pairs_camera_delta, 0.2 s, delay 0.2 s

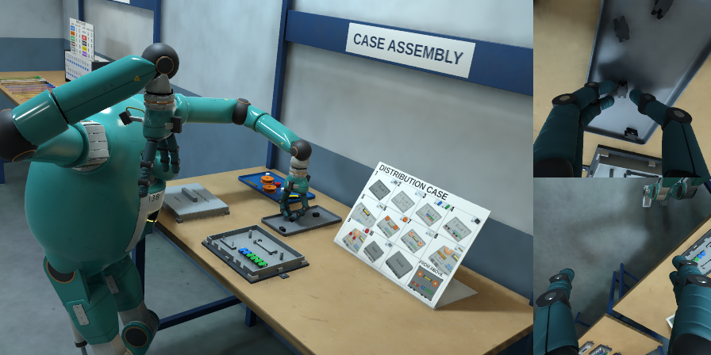R -223 -1 1100, -9 93 34, 19 -32 93, 126, tips 0 -75 146, 12 74 147, -12 74 147. L 90 128 1856, -10 93 35, 80 28 -53, 19, tips 0 18 145, 12 -18 146, -12 -18 146. Base. Camera 780, 9 -93 -34

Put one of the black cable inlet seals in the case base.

R: position x=+0 y=+0 z=+0 index index_x=+0 index_y=+0 index_z=+0 middle middle_x=+0 middle_y=+0 middle_z=+0 | L: position x=+0 y=+9 z=+3 rotation rx=+0.0 ry=+0.0 rz=-0.2 grip=+2 thumb thumb_x=+0 thumb_y=+2 thumb_z=+1 index index_x=+0 index_y=-1 index_z=+1 middle middle_x=+0 middle_y=-2 middle_z=+1 | base forward=+0 left=+0 turn_left=+0.0
